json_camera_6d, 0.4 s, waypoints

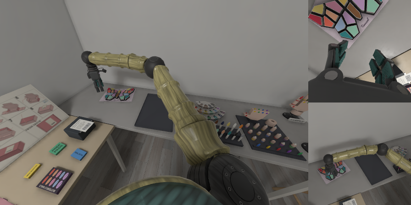R -441 -122 840, 0 78 62, 38 57 -73, 72. Base. Head -39 39. Camera 1389, 0 -78 -62
{"arm": {"position": [-0.441, -0.122, 0.840], "rotation": [0.925, -0.239, 0.294, 0.379, 0.573, -0.727], "gripper": 0.072}, "base": [0.000, 0.000, 0.000], "head": [-0.672, 0.674]}

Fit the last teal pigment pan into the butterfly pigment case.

{"done": true}
